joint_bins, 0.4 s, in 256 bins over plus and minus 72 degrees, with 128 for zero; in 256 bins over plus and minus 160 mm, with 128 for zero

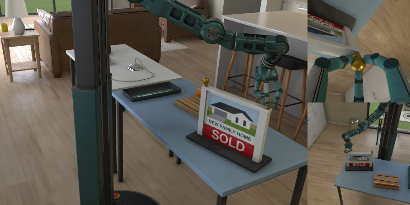R joints 0 59 30 15 -107 43, 652 -1 315, 22 -20 -96, 72 -63 29, 24, tips 0 -21 151, 17 10 151, -18 10 151. Torso joints 827. Base. Camera 399 -1375 890, -15 90 -41, 98 18 3

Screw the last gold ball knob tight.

128 128 128 139 160 211 16 128 128 128 129 128 129 127 128 129 128 128 128 128
